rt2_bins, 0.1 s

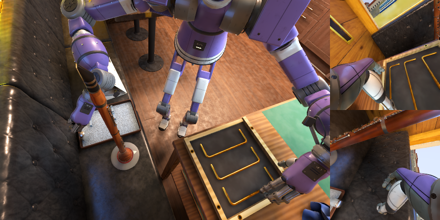R 493 -387 332, 13 -66 -74, 97 25 -6, 47, tips 15 15 124, 24 78 125, 6 78 125, -10 40 66. L 501 340 447, -1 1 -100, -88 48 1, 96, tips 15 12 123, 21 -106 124, 4 -106 125, -13 -107 122. Base. Camera 679 -9 936, -51 -7 -86, -29 95 9

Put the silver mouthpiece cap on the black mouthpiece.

0 126 121 109 126 125 129 129 128 128 128 128 128 128 128 128 128 128 128 128 128 128 128 128 128 128 0 128 128 128 128 128 128 128 128 128 128 128 128 128 128 128
